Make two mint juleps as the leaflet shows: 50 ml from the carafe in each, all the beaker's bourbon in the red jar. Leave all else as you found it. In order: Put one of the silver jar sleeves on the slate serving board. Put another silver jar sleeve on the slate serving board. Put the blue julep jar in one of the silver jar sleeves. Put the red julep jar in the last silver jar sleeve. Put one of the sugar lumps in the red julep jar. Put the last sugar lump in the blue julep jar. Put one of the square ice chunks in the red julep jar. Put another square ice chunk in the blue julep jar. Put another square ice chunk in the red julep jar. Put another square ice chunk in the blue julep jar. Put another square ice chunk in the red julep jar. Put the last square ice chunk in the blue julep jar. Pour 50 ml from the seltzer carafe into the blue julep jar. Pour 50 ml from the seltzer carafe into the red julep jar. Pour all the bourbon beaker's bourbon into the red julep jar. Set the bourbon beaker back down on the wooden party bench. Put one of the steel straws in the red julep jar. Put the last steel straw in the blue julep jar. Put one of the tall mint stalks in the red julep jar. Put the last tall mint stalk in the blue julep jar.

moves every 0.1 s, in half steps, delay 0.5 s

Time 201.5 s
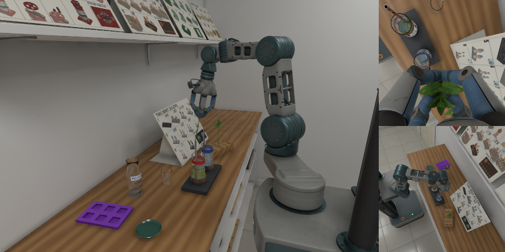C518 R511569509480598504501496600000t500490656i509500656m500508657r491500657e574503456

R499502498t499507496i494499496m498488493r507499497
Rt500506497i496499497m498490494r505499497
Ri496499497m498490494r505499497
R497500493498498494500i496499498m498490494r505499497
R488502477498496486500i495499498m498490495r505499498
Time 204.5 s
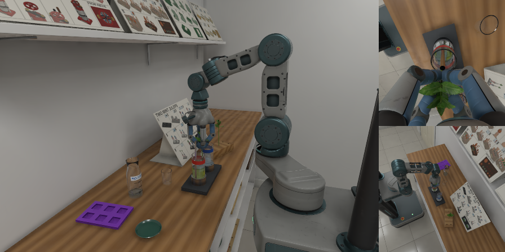C518 R511595481503600502488498599000t500490657i510500657m500508657r491500657e568502450

R500504500i496498498m497489494
Ri496498498m497489494r505499498
Ri496498498m497489494r505499498
Ri496498498m497489494
Rt500503498i498499499m499495497r503500499
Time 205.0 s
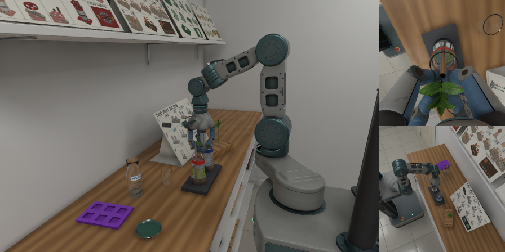C518 R511600481503600502488498599000t500490657i510500657m500508657r490500656e566502450

Rt500501500i499500500m500499500r500500499
Rt500498500i502500500m500502500r498500500
Rt500496500i504500500m500504500r496500500
Rt500489500i511500500m500514499r489500500
Rt500477500i523500500m500526499r477500500
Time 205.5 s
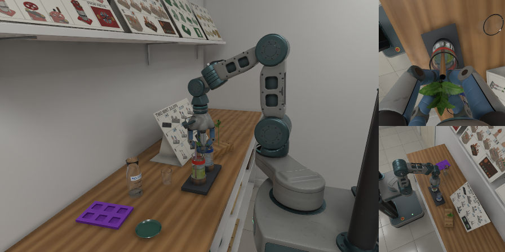C518 R511600481503600502488498599000t500490657i510500657m500508657r490500657e566502450

Rm500522499
Rt500487500m500514500
Rr494500500
hold
R500480500
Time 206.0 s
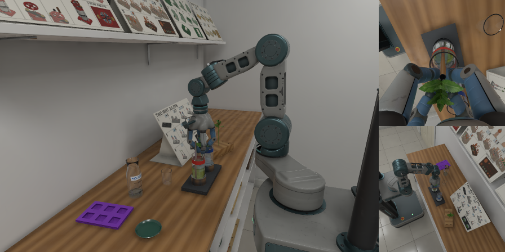C518 R511600481503600502488498599023t500478657i520500657m500520657r480500657e566502450

R500446500
R500418500
R500408500
R500426500
R500464500
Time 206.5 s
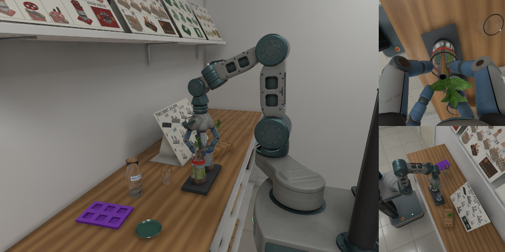C518 R511598481504600502488498599049t500465657i534500657m500534657r466500657e567502450

hold
R498500501
hold
hold
R501482502
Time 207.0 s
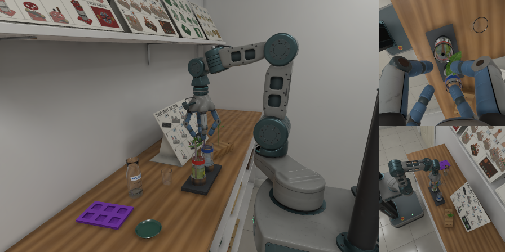C518 R511580481503600502488498599049t500465657i534500657m500534657r466500657e572502447

R504464509t500502500i496500499m500495499r504500499
R510462535i498500500m500499500r502500500
R520472563501502502500i496500499m500496499r504500499
R529482588501504502500t500499501i501500501m500501501r498500501
R532488601501506502500t500502499i497500499m500496499r503500499
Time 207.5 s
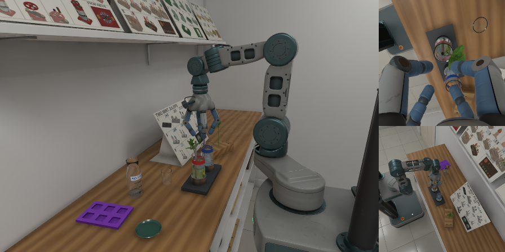C518 R511579482504600502488498599049t500465657i534500657m500534657r466500657e571502447

R533494608501506502500t500500501i501500500m500501500r499500500
R532500610502506504500t500501500i501500500m500501500r499500500e487508551
R530508611i502500501r498500501e487512557
R529514609503504503500i501500501r499500501e485516561
R526520608503504503500
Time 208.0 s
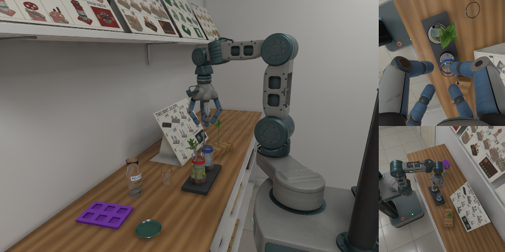C518 R517572499502600502491498600045t500467657i532500657m500531657r468500657e570502451

R526524608503506503500
R532528606503506503500
R536528604503504503500
R538526601503504503500
R541524598503504503500
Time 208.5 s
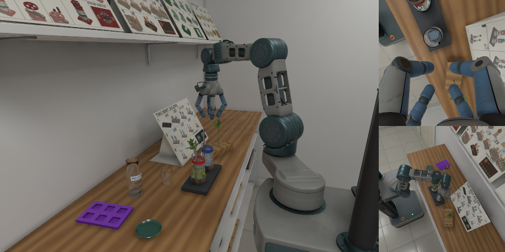C518 R525574527500600502495498600045t500468657i533500657m500532657r467500657e566506467

R536518580503504503500
R527512558
R511504532
hold
R498500501
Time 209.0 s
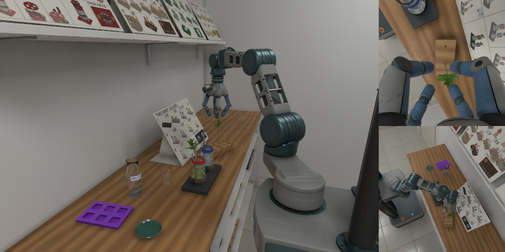C518 R535581554498600503499497600045t500468657i533500657m500532657r467500657e564516486

hold
hold
R497530497
R494558496
R495576498e502508506
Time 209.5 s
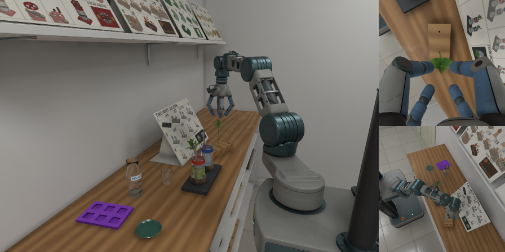C518 R539582562497600504500496600045t500468657i533500657m500532657r467500657e564520492

R496578500e504512509
R500572500
R500558500
R499534498
hold
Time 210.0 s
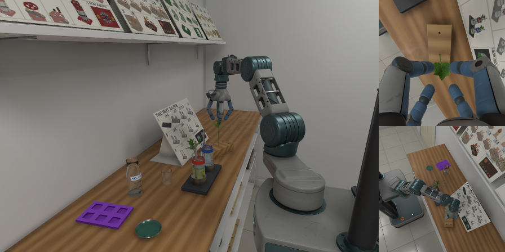C518 R537593562497600504500496600045t500468657i533500657m500532657r467500657e564521492

hold
hold
R500500500
Rt500505500i495500500m500496500r505500500
hold
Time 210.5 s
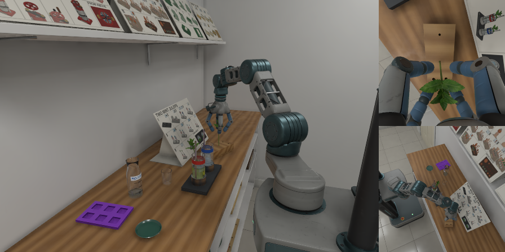C518 R538605562497600504500496600045t500468657i533500657m500532657r467500657e564523494

Rt500505500i495500500r505500500
Rt500505500i495500500m500496500r505500500
Rt500505500i495500500m500496500r505500500
Rt500505500i495500500r505500500
Rt500505500i495500500m500496500r505500500
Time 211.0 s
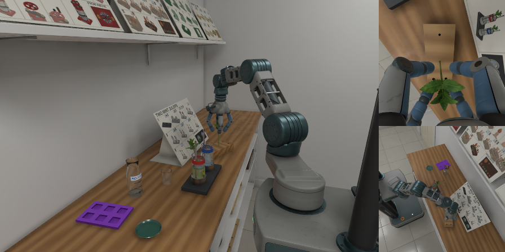C518 R538605562497600505500495600039t500471657i530500658m500530657r470500657e564523493

Rt500505500i495500500m500496500r505500500
Rt500505500i495500500m500496500r505500500
Rt500505500i495500500m500496500r505500500
Rt500505500i495500500m500496500r505500500
Rt500505500i495500500m500496500r505500500
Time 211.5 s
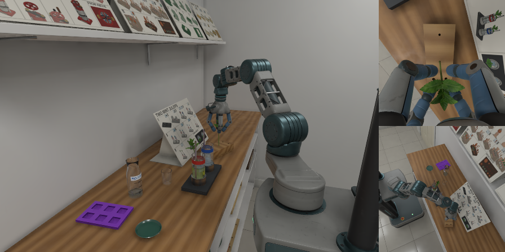C518 R538605562497600505500495600027t500478658i523500658m500525657r477500657e564523494

Rt500505500i495500500m500496500r505500500
Rt500505500i495500500m500496501r505500500
Rt500505500i495500500m500496501r505500500
Rt500506500i494500500m500495500r505500500
Ri494500499m500494499r506500499
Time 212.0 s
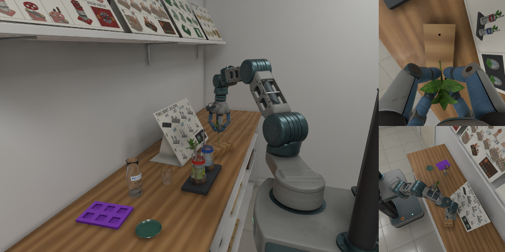C518 R538605562497600505500495600014t500486658i516500658m500519657r484500658e564523494

Rt500503498i496500498m500497498r503500498
Rt500506496i491500495m500494497r506500496
Rt500509494i487500492m500490494r510500494
Rt500510494i485500491m500488493r512500493
Rt500507496i488500493m500489494r512500493
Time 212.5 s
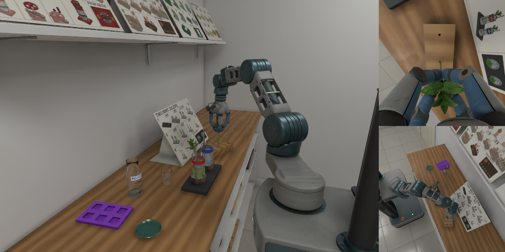C518 R538605562497600505500496600004t500491659i512500659m500514658r490500658e564523494

Rt500504498i493500496m500494497r508500496
hold
Rr508500496
hold
hold
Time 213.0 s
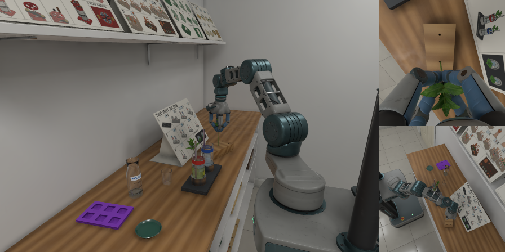C518 R538605562497600504500496600000t500493657i509500657m500511656r491500657e564523494

R500472500
R500446500
R500432500500500500500m500493497r509500495
R500432496497498499500t500506497i491500495m500492496r511500494
R497434473490490496500i490500494m500491495r512500493
